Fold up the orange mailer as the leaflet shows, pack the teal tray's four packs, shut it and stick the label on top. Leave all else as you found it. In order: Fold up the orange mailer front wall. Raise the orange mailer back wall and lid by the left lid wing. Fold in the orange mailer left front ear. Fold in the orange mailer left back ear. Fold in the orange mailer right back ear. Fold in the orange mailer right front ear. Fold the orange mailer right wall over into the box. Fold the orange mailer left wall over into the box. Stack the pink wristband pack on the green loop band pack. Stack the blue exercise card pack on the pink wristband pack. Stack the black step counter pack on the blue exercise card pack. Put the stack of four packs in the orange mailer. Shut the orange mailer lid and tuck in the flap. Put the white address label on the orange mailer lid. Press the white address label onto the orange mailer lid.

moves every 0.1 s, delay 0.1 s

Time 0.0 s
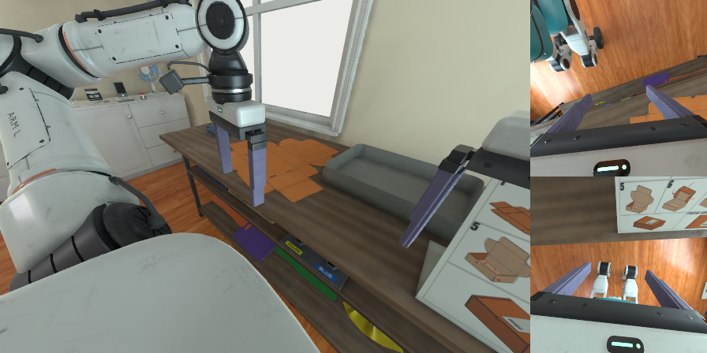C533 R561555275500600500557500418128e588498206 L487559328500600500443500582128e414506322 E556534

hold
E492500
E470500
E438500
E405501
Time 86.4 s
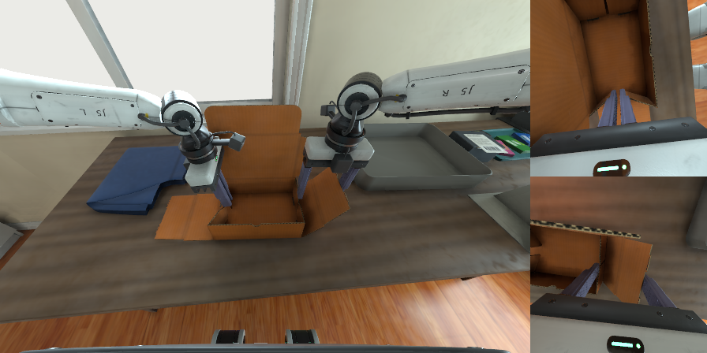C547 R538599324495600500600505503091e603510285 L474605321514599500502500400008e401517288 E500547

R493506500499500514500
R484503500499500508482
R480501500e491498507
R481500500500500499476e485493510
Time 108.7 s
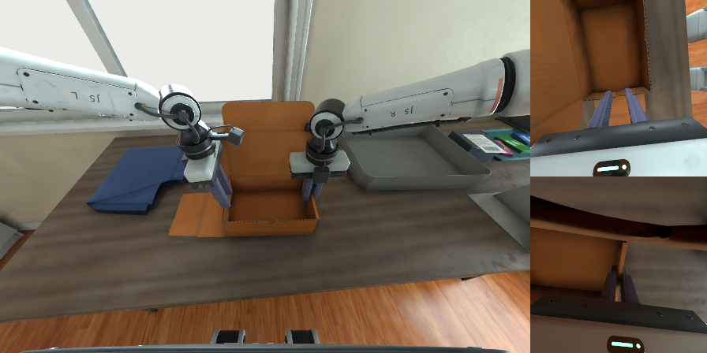C547 R534611328502600500600498504009e590513294 L474603322514599500504499400032e405508287 E500547

R503509501500501501500e501501500
hold
hold
hold
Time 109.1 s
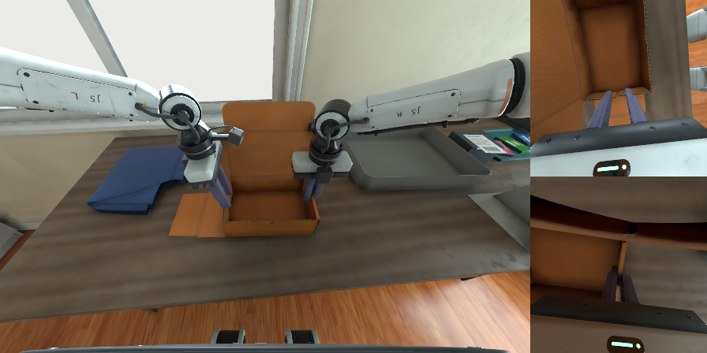C547 R534611328500600500600500504009e592513293 L474603322515599500505500400032e405508287 E500547

L501489503501501501521
L506473503503504500505
L523470498513515499500e505478491
L538480489522526499479e512474492
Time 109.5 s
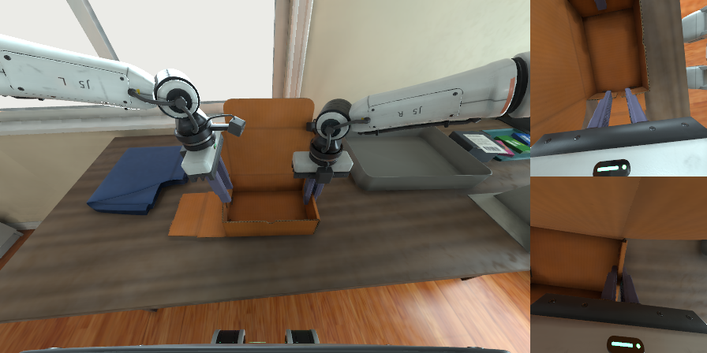C547 R534611327500600500600500504009e593512292 L476595322515599504500504400032e405506285 E500547

L549489484529533499500
L554495483531535498460
L553500486527530494473e525487503
L551503490523525490500e515508512
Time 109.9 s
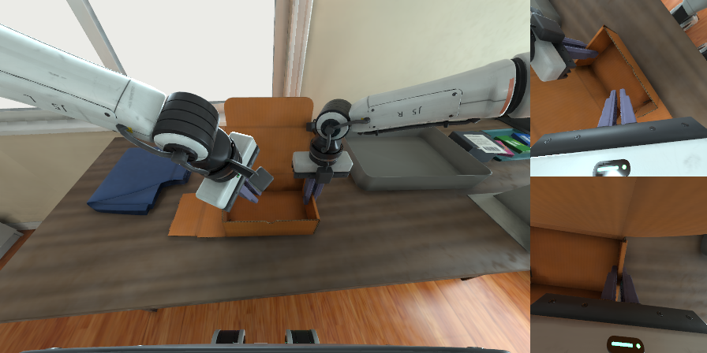C547 R534611327500600500600500504009e593513292 L498591315526590535456544422000e413495283 E500547

L551505493520522487500e502541526
L557506496518519484500e502562533
L560506500516516483500e510565530
L553506501511509488500e522547522
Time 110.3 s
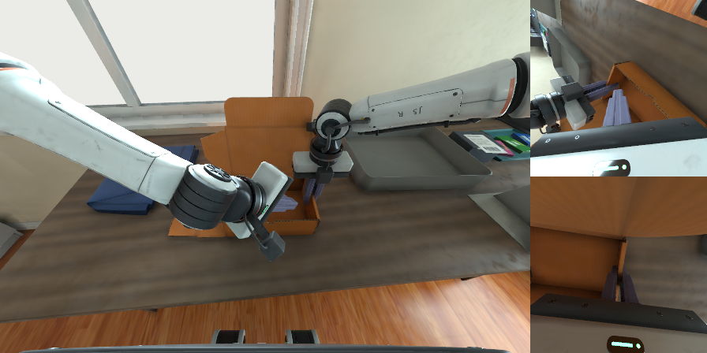C547 R534611327500600500600500504009e593513292 L521593312555569546447572455000e418508293 E500547

L539505503504503494500e526524513
L522503504
hold
L500502502
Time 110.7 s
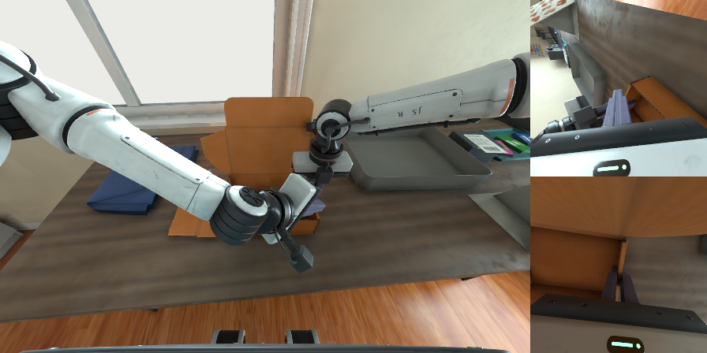C547 R534611327500600500600500504009e592513292 L535594312563562547451579463000e427520299 E500547

hold
R503509501500500500507
L500505502
L500511502
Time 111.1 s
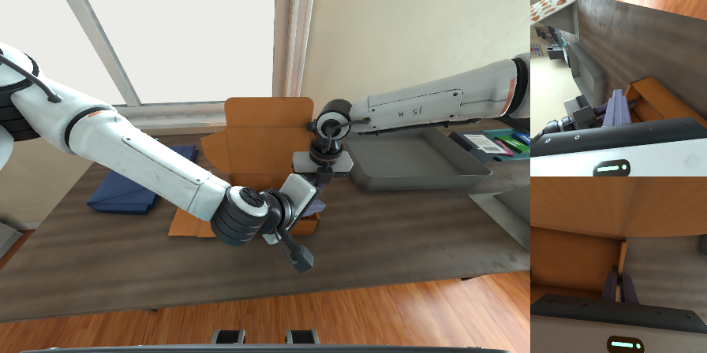C547 R534611327499600501600501504009e593513292 L535594312563561547451579463000e428521299 E500547

L499515501
R503508501500500499507 L498517500
L497517499
L496522498
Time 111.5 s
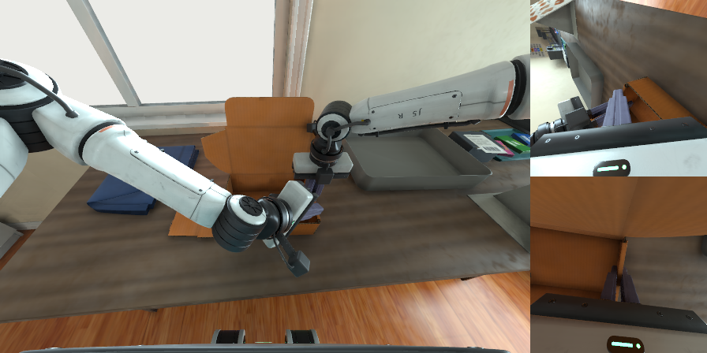C547 R534612328500600501600500504009e593513292 L535599312564560548452580464000e427526300 E500547

L496524498
L496526498
L496527498
L496525498e509501501
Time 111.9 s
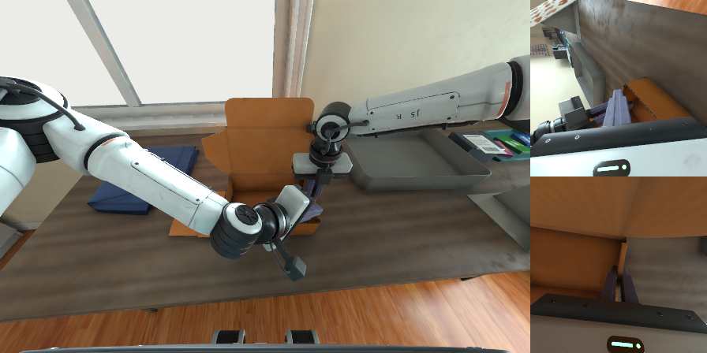C547 R534613328500600501600500504009e593513293 L535599313566556550455583466000e426530301 E500547

L497517499
L499507500
L500498501
L498489501498500504510
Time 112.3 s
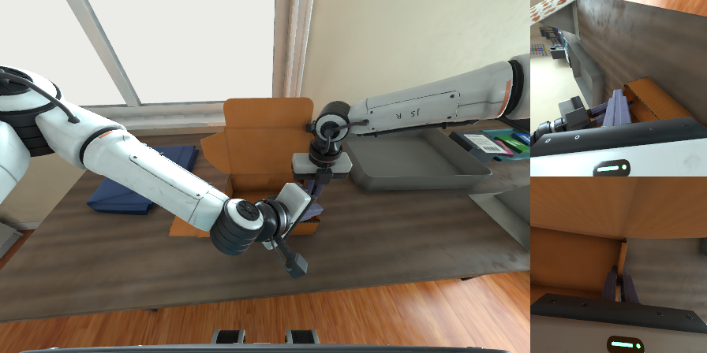C547 R534612327500600501600500504010e592513292 L535598312564559548453580464000e426527300 E500547

L471483502499501504507e473471488
L442484502498502505528e443467475
L441491503497505508500e446467470
L458498504496508511500e470463473
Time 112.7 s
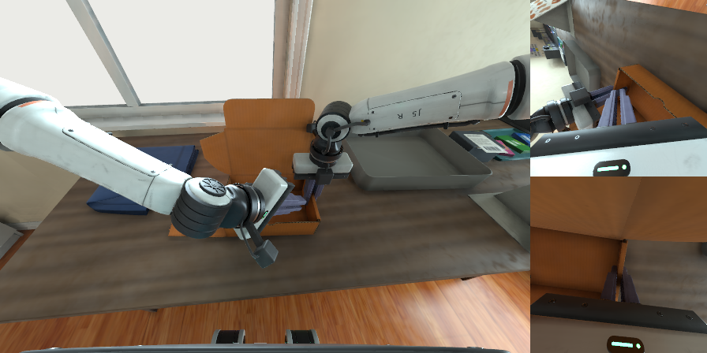C547 R534612327500600501600500504009e593513292 L519592312561565545447576463010e415516294 E500547

L468500505495509513500e492453474
L469500505495509513500e510442471
L469500505495509513533e530433467
L474499507496506511500e532448472
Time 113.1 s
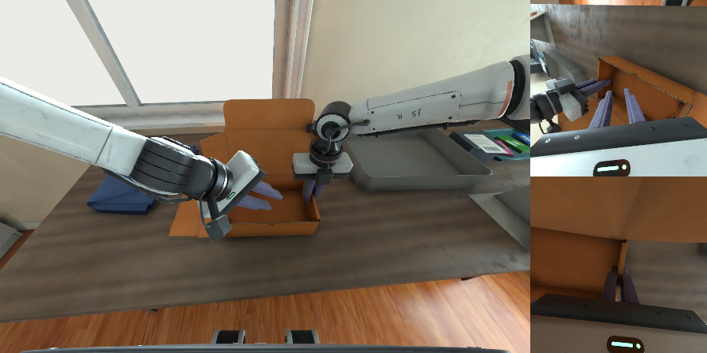C547 R534612327500600501600500504009e593513292 L504592314554578532429563467038e408497282 E500547

L483497507498504508500
L487499505498504506500
L487500503498504506500
L486502502497504507500
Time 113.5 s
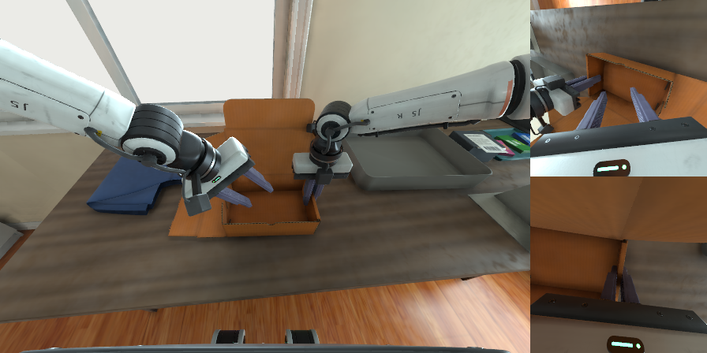C547 R534612327500600501600500504009e593513292 L496591316547584526421553470056e414485275 E500547

L487501503498504507500
L487501503498505506500
L486501503498505506500
L486501503497504506500
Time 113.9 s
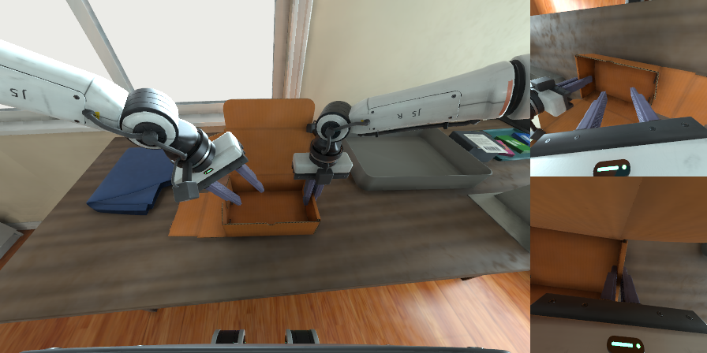C547 R534612327500600501600500504009e593513292 L491591317540589520414545475056e406491276 E500547

L487500503497504506500
L487500503498504506500
L483500504498505508523
L461501509495510515500e493511504
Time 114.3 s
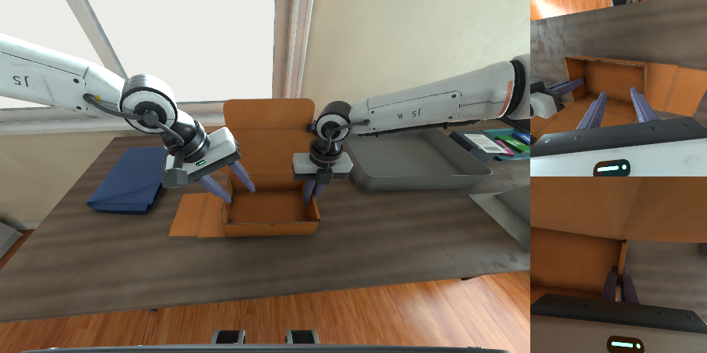C547 R534612327500600501600500504009e593513292 L484591318533593515409536479056e403494277 E500547

L435504512492516523528e487523508
L424513509492514520500e475532503
L426524505495508513500e465538494
L438537502e465539489
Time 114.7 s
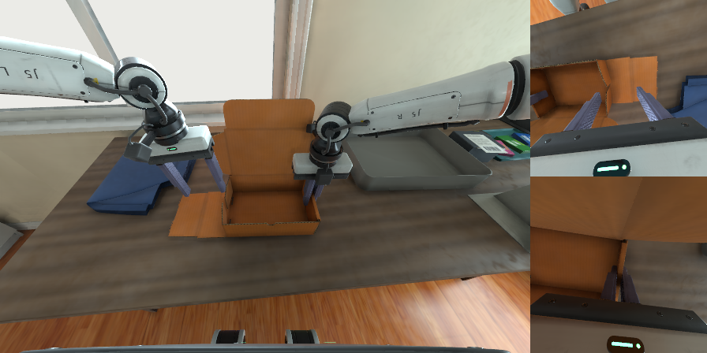C547 R534613327500600501600500504009e593513292 L458595322509600501401509495084e397503278 E500547

L453546500500501503500e471538489
L474543500
L492533500
L499518501
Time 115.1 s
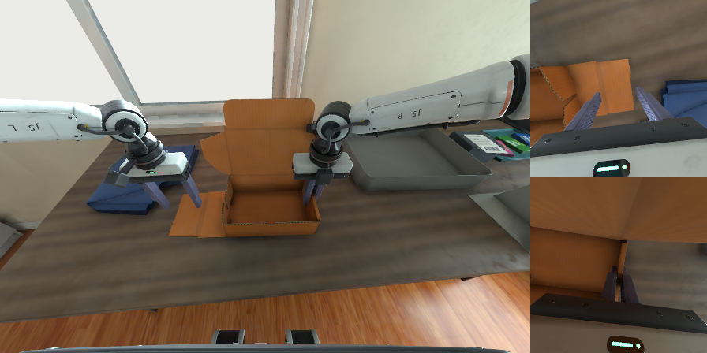C547 R534612327500600501600500504009e593513292 L441612322506600500400506497084e385518274 E500547

L500506501
hold
L501500500
R502504500499500500490 L501501500
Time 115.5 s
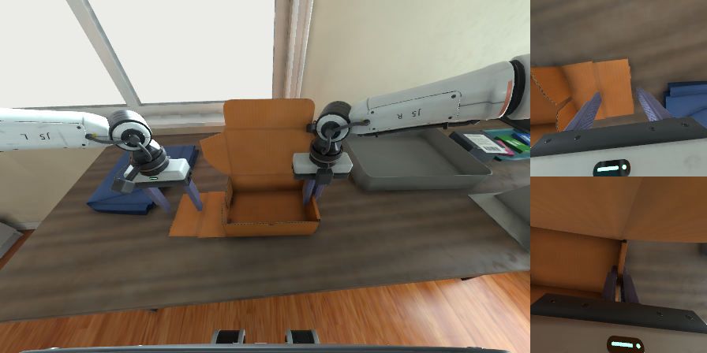C547 R534612327500600501600500504009e593513292 L441615322505600500400505497084e385520275 E500547

L502507500
L502514500
L502514500500499500500
L503510500
